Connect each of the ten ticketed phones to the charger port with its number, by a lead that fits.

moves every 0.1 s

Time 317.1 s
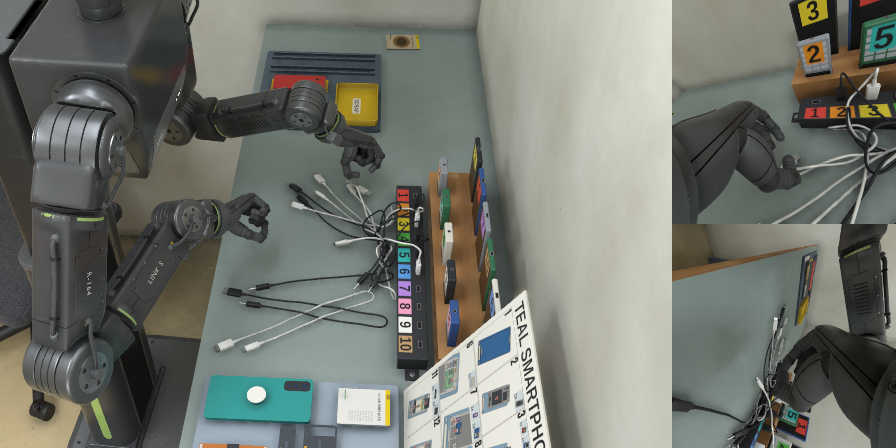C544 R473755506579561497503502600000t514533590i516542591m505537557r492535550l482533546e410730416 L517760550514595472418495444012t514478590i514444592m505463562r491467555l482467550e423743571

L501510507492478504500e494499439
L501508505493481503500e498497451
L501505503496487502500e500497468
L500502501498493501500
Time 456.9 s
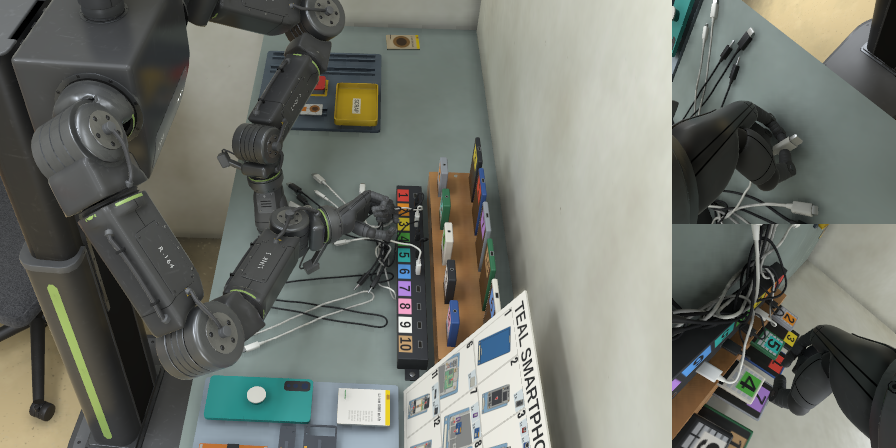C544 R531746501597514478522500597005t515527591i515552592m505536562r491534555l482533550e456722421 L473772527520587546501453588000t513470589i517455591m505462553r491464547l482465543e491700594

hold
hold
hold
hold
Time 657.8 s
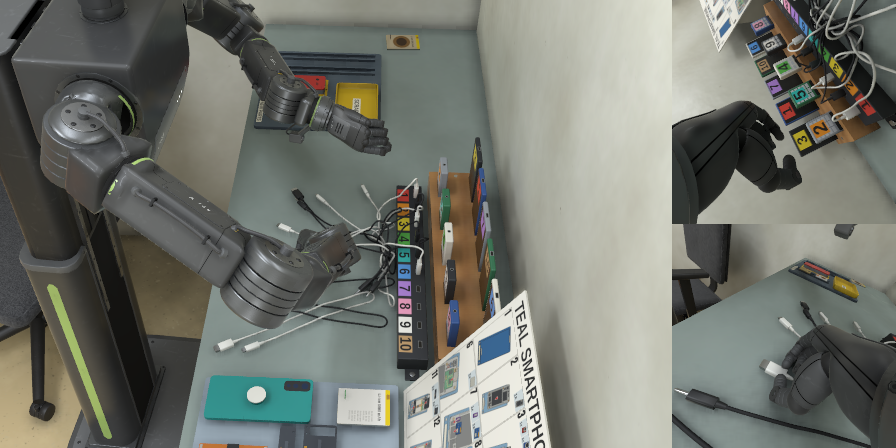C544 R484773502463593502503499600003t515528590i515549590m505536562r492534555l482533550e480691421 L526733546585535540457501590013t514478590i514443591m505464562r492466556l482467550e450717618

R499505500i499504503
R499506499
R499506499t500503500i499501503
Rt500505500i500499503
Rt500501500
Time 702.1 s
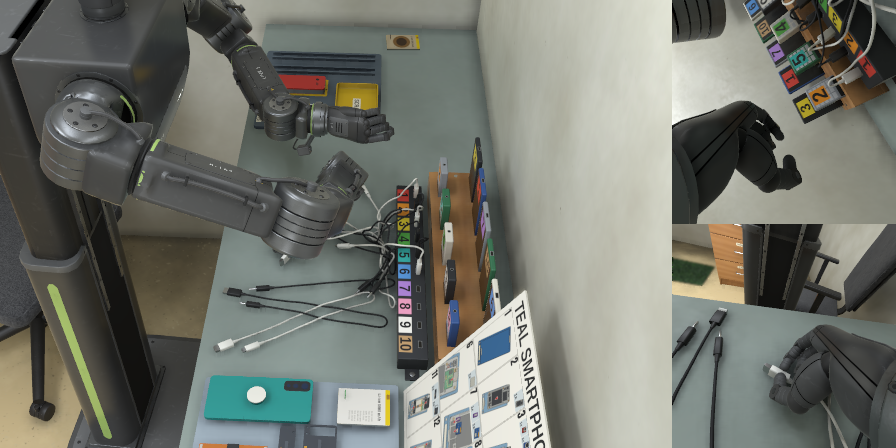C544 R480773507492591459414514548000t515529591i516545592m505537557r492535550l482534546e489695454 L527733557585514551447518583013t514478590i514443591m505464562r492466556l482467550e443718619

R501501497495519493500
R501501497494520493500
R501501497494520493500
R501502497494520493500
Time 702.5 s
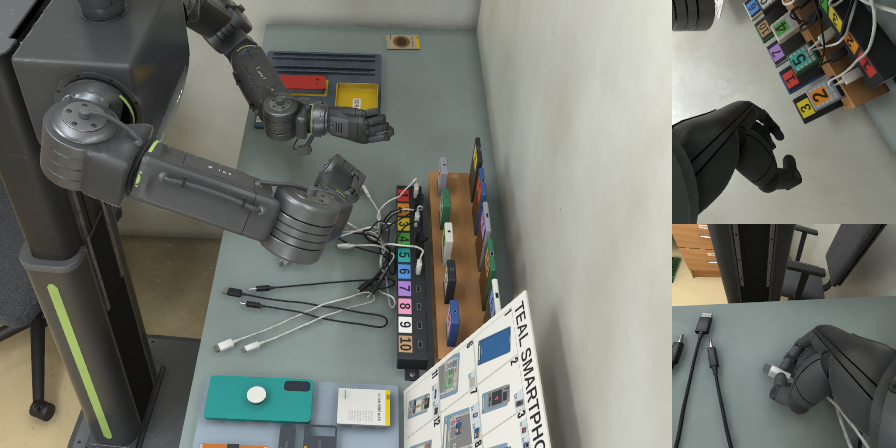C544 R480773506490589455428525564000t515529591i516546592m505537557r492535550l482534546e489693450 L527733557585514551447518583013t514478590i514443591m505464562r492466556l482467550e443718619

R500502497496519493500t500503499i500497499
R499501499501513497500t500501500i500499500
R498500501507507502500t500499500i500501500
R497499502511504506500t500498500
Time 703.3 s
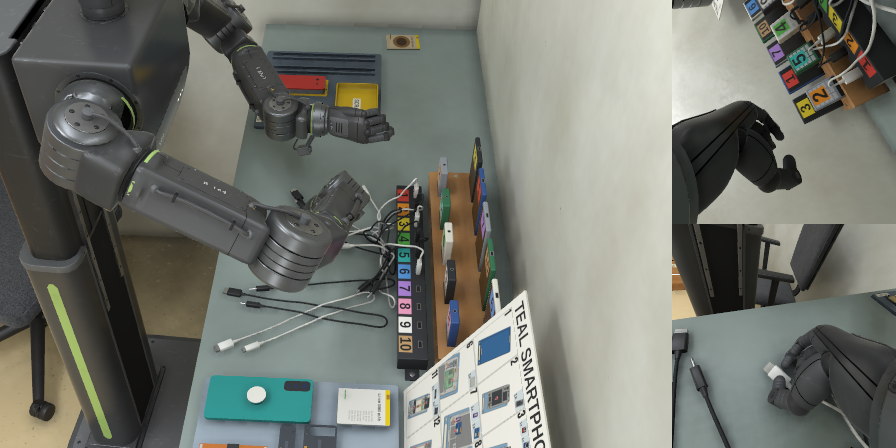C544 R479773508476592469440511580006t515525591i516550592m505537557r492535550l482534546e486697441 L527733557585514551447518583013t514478590i514443591m505464562r492466556l482467550e443718619

R495500504t500496500m500500504l500500502
R495500504502501501500t499499500m500500504r500500502l500500502
R495499504i499501500
R496497503r500500502l500500501
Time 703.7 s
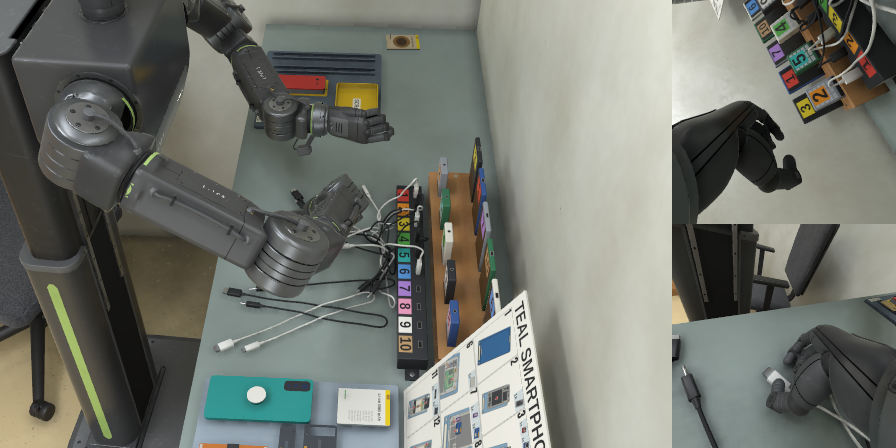C544 R477773509473593474442506581012t514522591i514557592m505537562r492535553l482534548e485699440 L527733557585514551447518583013t514478590i514443591m505464562r492466556l482467550e443718619

R498494501m500500501l500500501
R500493498501501500500l500500501
R501494497501503500500r500500501
R502495496502505501500
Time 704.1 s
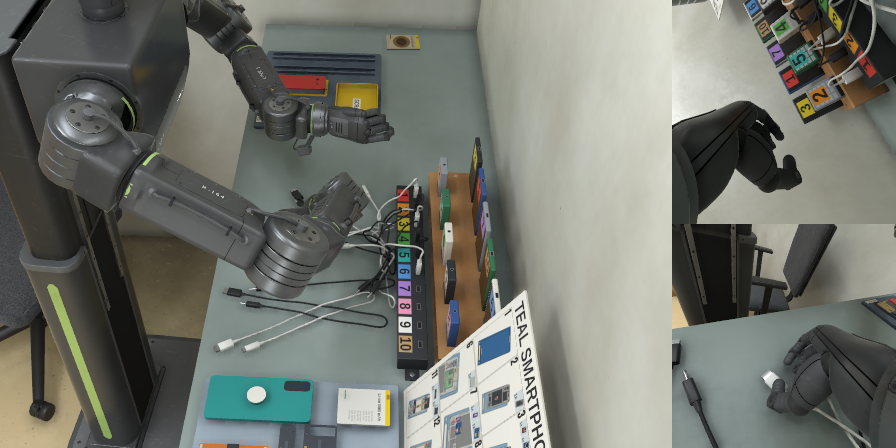C544 R477771509472593475443505582012t514522591i514557592m505536562r492535554l482534549e485698439 L527733557585514551447518583013t514478590i514443591m505464562r492466556l482467550e443718619

R502496495502506501500r500499501l501499501
R503497494502507501500
R503498494502507501500
R503498495502507501500
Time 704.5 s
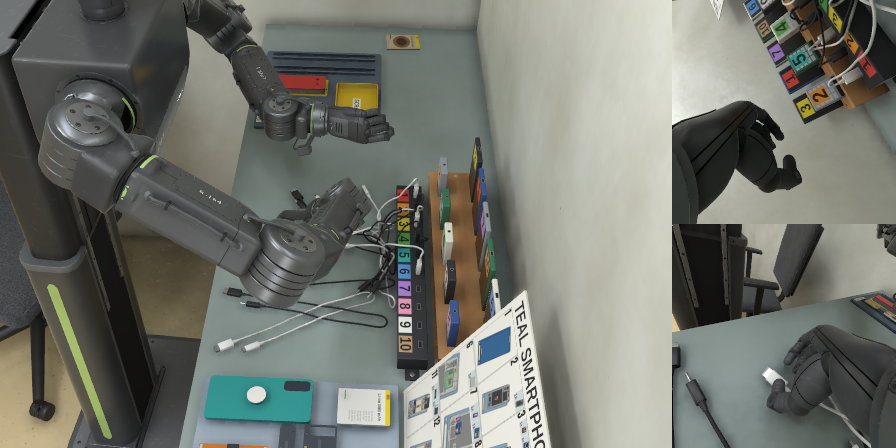C544 R479770508469593479450502587012t514522591i514557592m505536562r492534555l483533550e484698436 L527733557585514551447518583013t514478590i514443591m505464562r492466556l482467550e443718619

R502499495502506501500
R501499497
hold
hold
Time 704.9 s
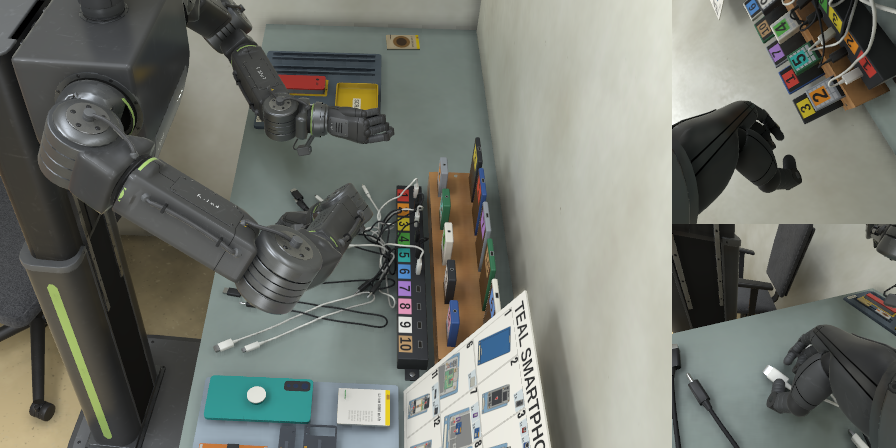C544 R479770507468593482454501589012t514522591i514557592m505536562r492534555l483533550e483698433 L527733557585514551447518583013t514478590i514443591m505464562r492466556l482467550e443718619

hold
R499499499502501501500
R500500499503502501500
R500500499505504502500
R500501499506506502500
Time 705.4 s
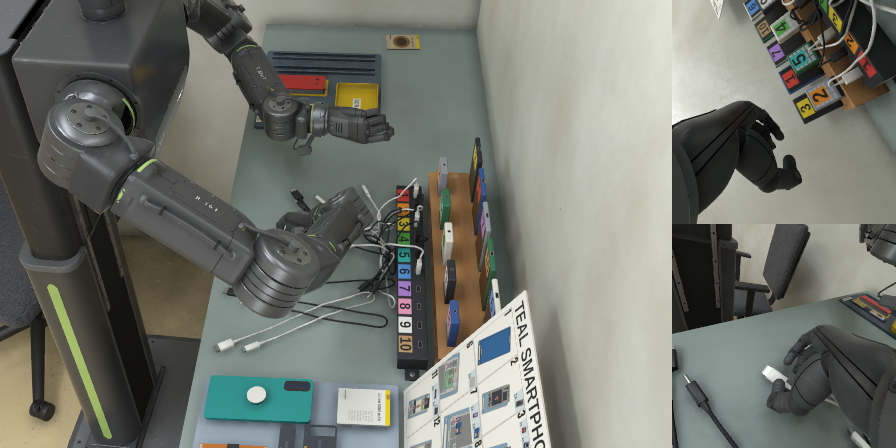C544 R479770507466593485455498589012t514522591i514557592m505536562r492534555l483533550e482699432 L527733557585514551447518583013t514478590i514443591m505464562r492466556l482467550e443718619

R500501499508508503500e492506488
R500501499509509503500
R501501499509509503500
R501502499508508503500t500501500i500499500
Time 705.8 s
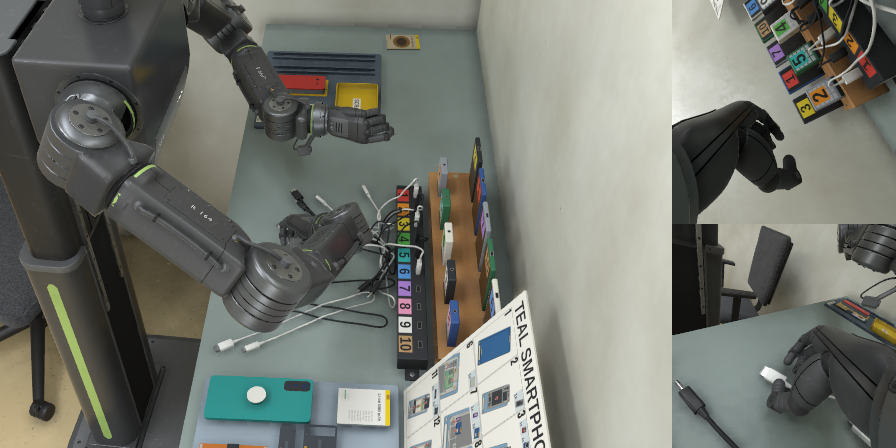C544 R480770508462592497464488593012t514522591i514557592m505536562r492534555l483533550e479701428 L527733557585514551447518583013t514478590i514443591m505464562r492466556l482467550e443718619

R500502499507506503500
R500502499506505502500
R499502499505505502500
R500502499505505502500
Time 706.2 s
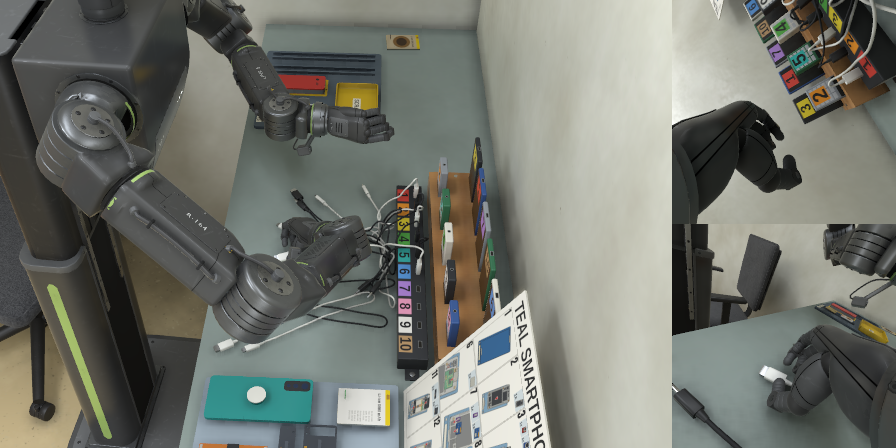C544 R480771508459591507471480594011t514523591i514556592m505536562r492534555l483533550e476704425 L527733557585514551447518583013t514478590i514443591m505464562r492466556l482467550e443718619

R500504499
R499505500503503501500
R499506500
R499506500t500502500i500497500
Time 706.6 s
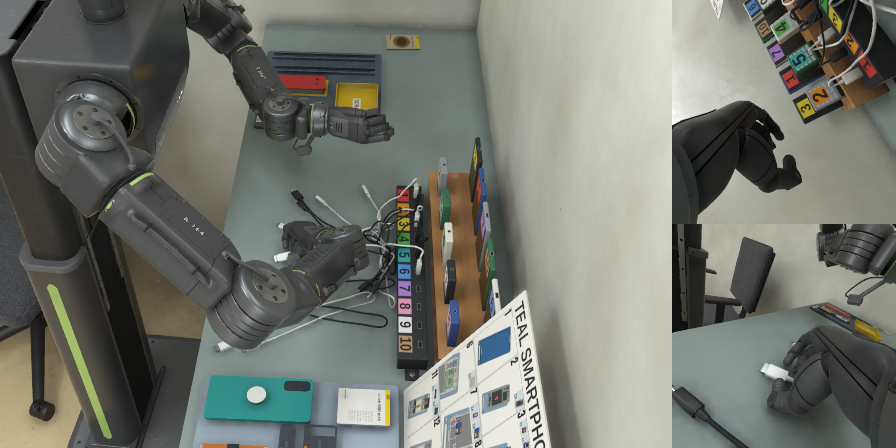C544 R480773508458590511475476594011t514523591i514556592m505536562r492534555l483533550e474707425 L527733557585514551447518583013t514478590i514443591m505464562r492466556l482467550e443718619

R499505499t501504500i501495500
R499503500499500499500i501495500
R499502500494500498500t500504500i501495500
R499502500487500496500i501495500
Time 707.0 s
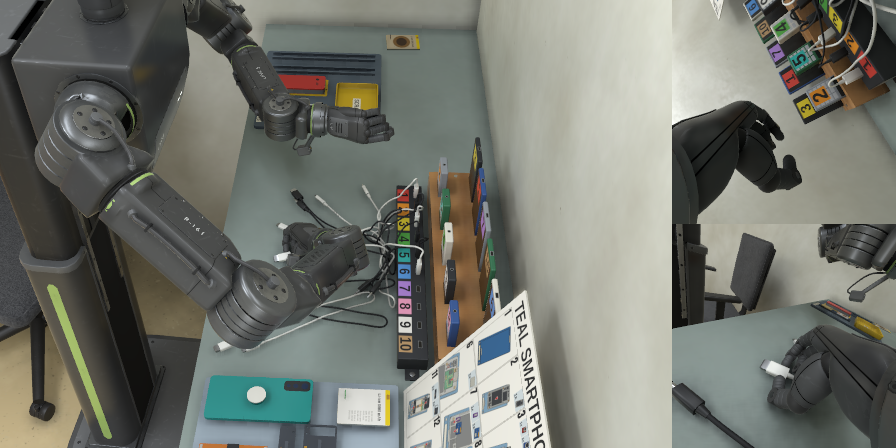C544 R480774508459591509475480595005t515526591i515551592m505536562r492534555l483533550e474707425 L527733557585514551447518583013t514478590i514443591m505464562r492466556l482467550e443718619

R498503501482500495500t499499499i500499499
R498503501481500495500t500501498i500497497m500500499r500500499l500500499
R499502501486500496500i500496497m500500497r500500497l500500498e515484512
hold
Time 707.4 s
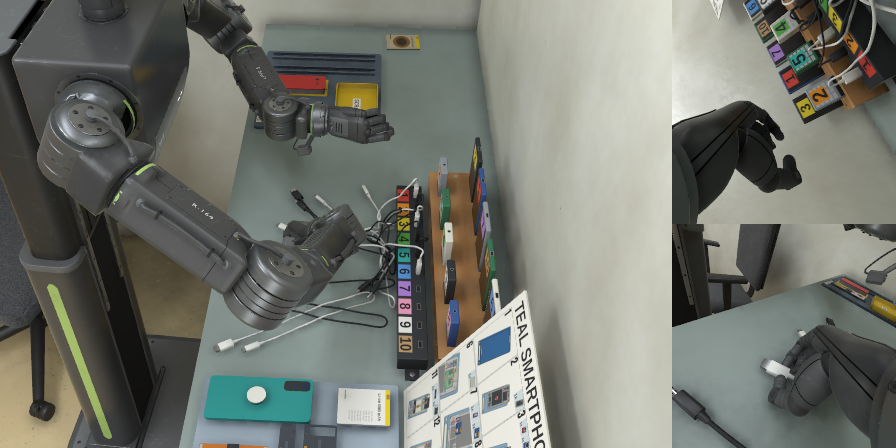C544 R480775508464593491474499597005t515526589i515550591m505537561r492534554l482533549e480701429 L527733557585514552447518583013t514478590i514443591m505464562r492466556l482467550e443718619

Rt500501501i500498500m500500497l500500498
Rm500500497r500500498l500500498
Rl500501498
Rt500501499r499501499
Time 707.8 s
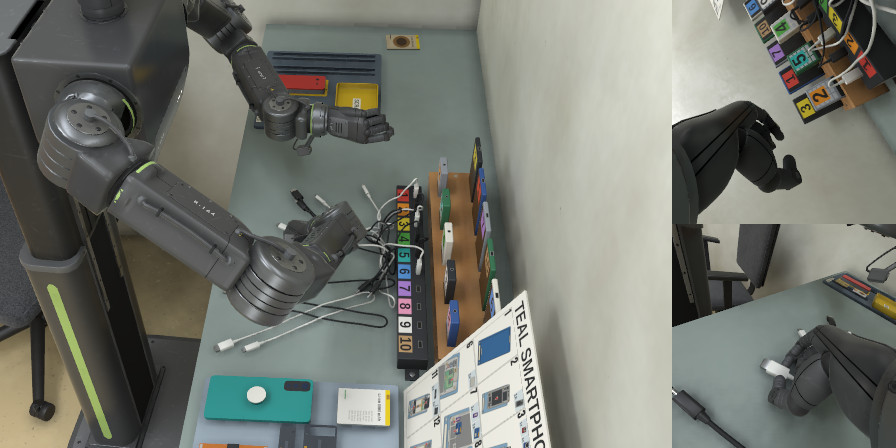C544 R480775508465593490474501597005t515526590i515550592m505537557r492534551l482533546e481700429 L527733557585514551447518583013t514478590i514443591m505464562r492466556l482467550e443718619

R499498499t500504498i501496498m500500499r499501499
R499495499500501500500t500505498i501494497m500500498r500501498l500501498
R499490499t500504499i501495498m500500497
R500485499500503500500t500502500i500498499r500501498
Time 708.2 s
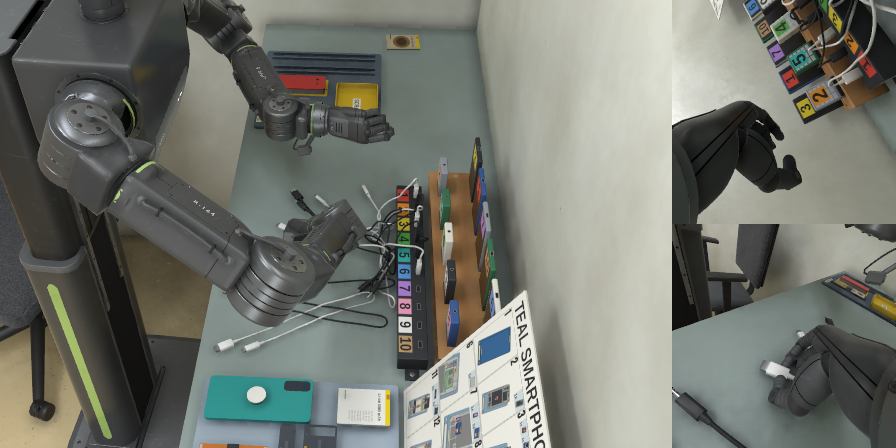C544 R480774507464593490475501597004t515526590i515549591m505537555r492535550l482534545e481699429 L527733557585514551447518583013t514478590i514443591m505464562r492466556l482467550e443718619

R502479497501505498500m500501499
R504472493501508497500
R507469487501512495500t501504499i501496499m500500501e496474473
R510469481500516493500
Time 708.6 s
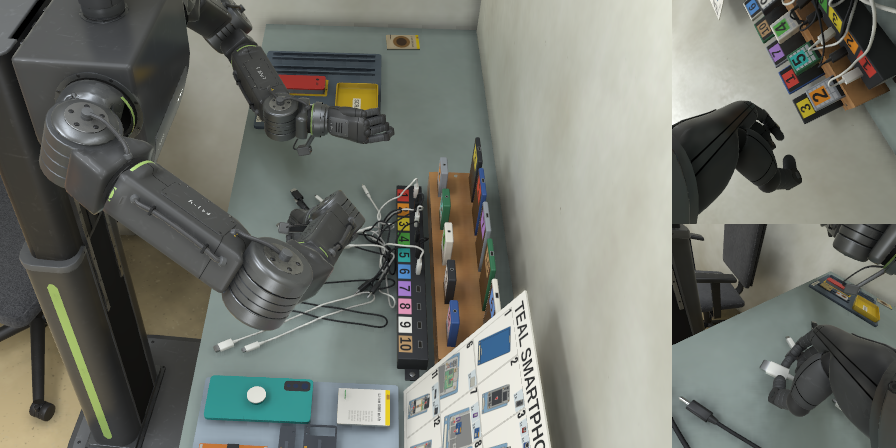C544 R482765505467594494485501599005t515526591i515549592m505537555r492535549l482534544e480694423 L527733557585514551447518583013t514478590i514443591m505464562r492466556l482467550e443718619

R510476481500516493500t501505498
R507485486t500506498i500495498m500500499
Rt500506497i500494497r500501499l500500499
R500498498t500505498i501495497m500501498l500501499
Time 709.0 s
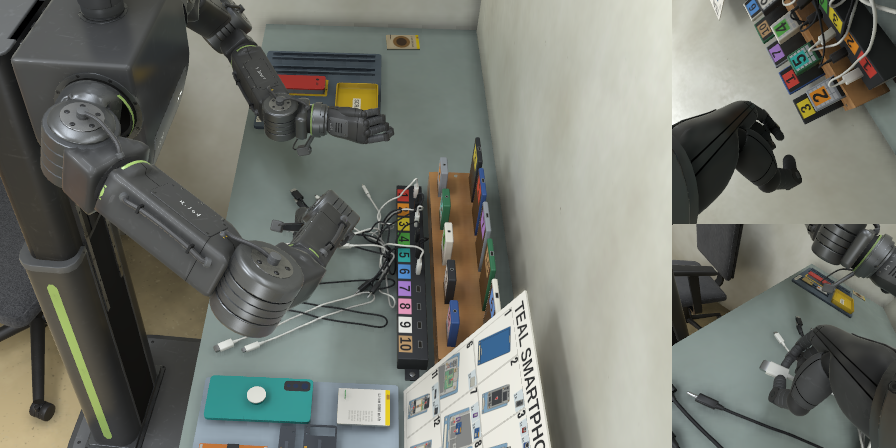C544 R485760501472596498496501600004t515526590i515549592m506537554r492536549l482534544e478687415 L527733557585514551447518583013t514478590i514443591m505464562r492466556l482467550e443718619

Rt501503498i501496498m500501499
Rm500500501
Rr500499501l501499501
Rt500504499
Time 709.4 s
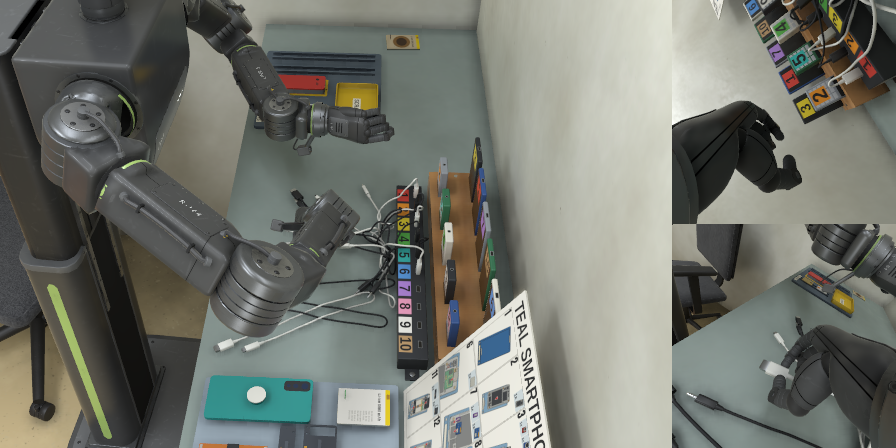C544 R485760501472596498497501600005t515526590i516549592m505537555r492536548l482535544e478687415 L527733557585514551447518583013t514478590i514443591m505464562r492466556l482467550e443718619

R499500499
hold
R499500499
R499500499
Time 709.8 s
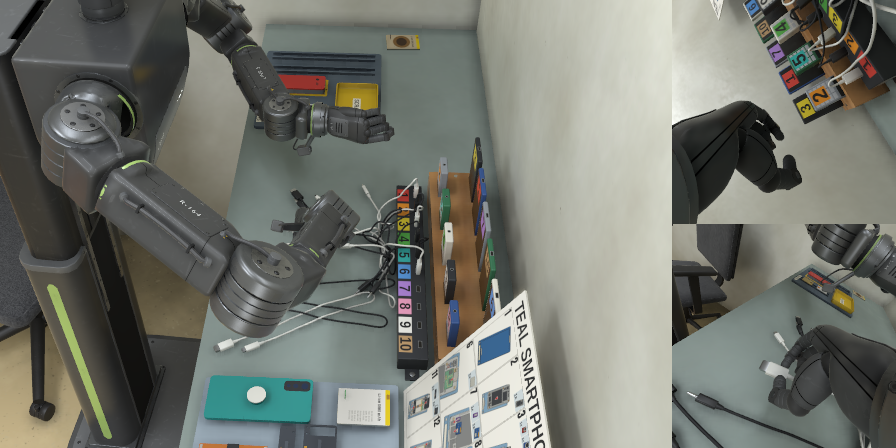C544 R485760501472596498496501600005t515526590i516549592m505537555r492535549l482534544e478687415 L527733557585514551447518583013t514478590i514443591m505464562r492466556l482467550e443718619

hold
hold
R504494492499506495500
R509489485498513490500
